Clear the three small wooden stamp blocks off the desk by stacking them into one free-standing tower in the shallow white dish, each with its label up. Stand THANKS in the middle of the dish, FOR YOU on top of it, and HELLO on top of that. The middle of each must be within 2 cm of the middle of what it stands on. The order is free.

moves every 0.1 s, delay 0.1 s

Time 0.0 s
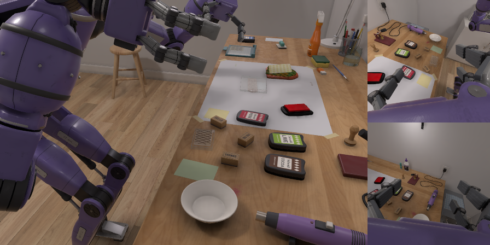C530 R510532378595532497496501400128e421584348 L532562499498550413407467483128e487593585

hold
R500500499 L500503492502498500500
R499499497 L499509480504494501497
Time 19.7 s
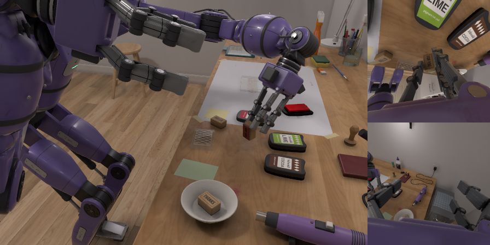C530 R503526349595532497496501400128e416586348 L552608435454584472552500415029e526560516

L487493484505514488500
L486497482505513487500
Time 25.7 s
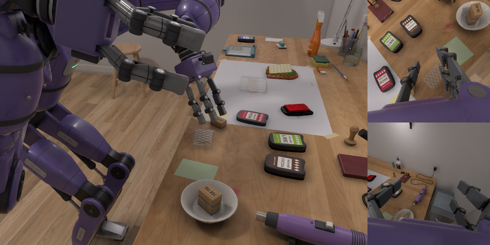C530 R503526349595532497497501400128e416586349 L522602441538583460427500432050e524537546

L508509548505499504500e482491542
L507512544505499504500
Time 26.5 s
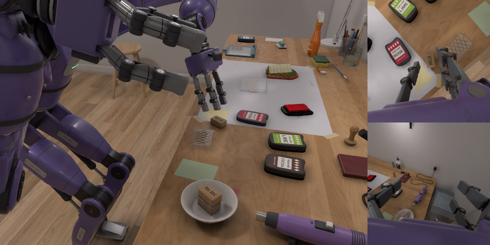C530 R503526349595532497497501400128e416586348 L526609469531590469428501430050e514534570

hold
hold
L503510496500500500495
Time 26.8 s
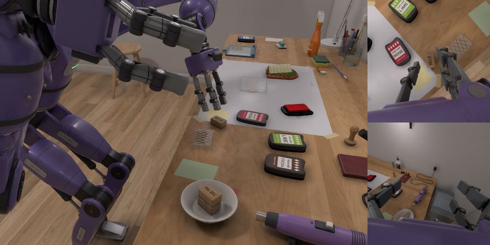C530 R503527349595532497496501400128e416586348 L526609469531590469428501430050e514534570

L506519493
L507522492499500501500
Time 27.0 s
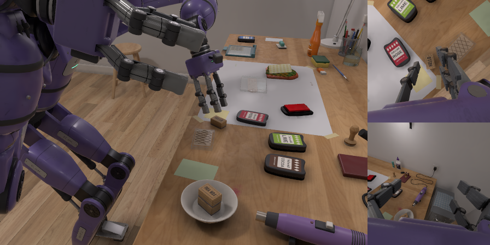C530 R502526349595532497496501400128e416586348 L527612468531590469428501430050e515535569

L507520493
L505516495e504507493
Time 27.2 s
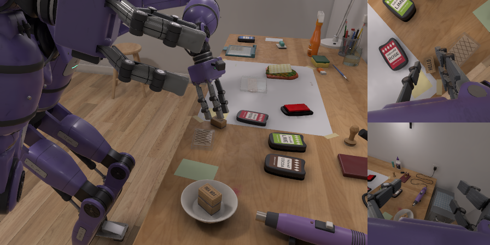C530 R503527348595532497496501400128e416586348 L529617466530590469429500430045e516539567

L504511496
L503505498
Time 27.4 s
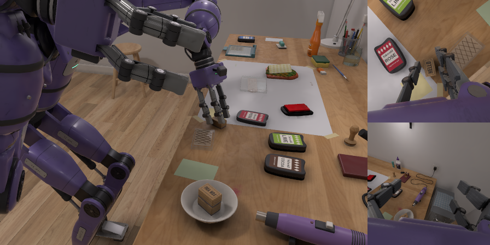C530 R503526349595532497496501400128e416586348 L530620465530590469428500430045e517541566

hold
hold
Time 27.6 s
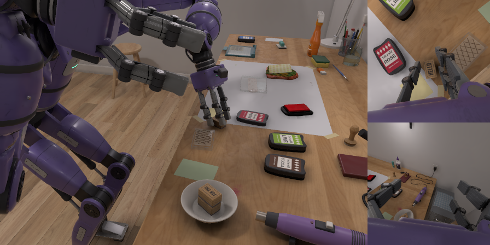C530 R503527349595532497496501400128e416586349 L530621465530590468429500430045e518541565

hold
L500500500500500500460
L500500500500500500460
L500500500500500500460
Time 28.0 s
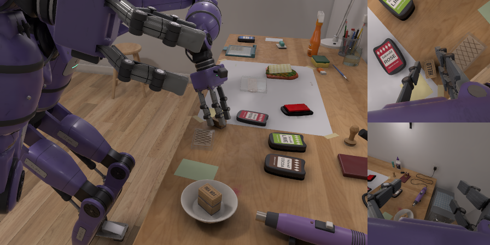C530 R503527349595532497496501400128e416586349 L530621465530590468428500430045e518541565

L500500500500500500460
L500500500500500500470
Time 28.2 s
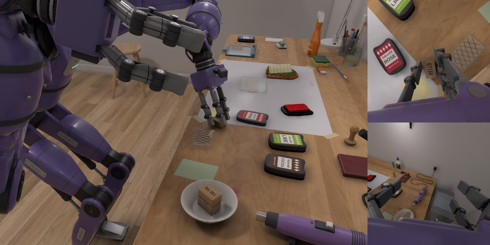C530 R503527349595532497496501400128e416586349 L530621465530590468428500430030e518541565

hold
L500493500
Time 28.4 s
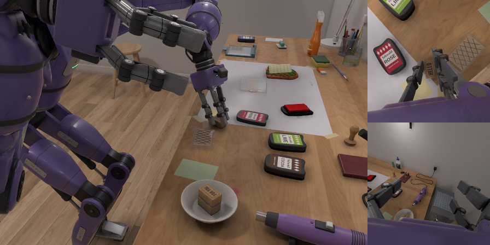C530 R503527349595532497496501400128e416586349 L530621465531590468428500430029e518541565

L500480500
L499466495
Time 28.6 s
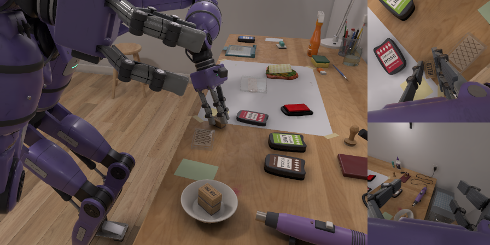C530 R503527349595532497496501400128e416586349 L530620465530590468429500430029e517541565

L498456486e503478489
L495461472501501500500e510480475
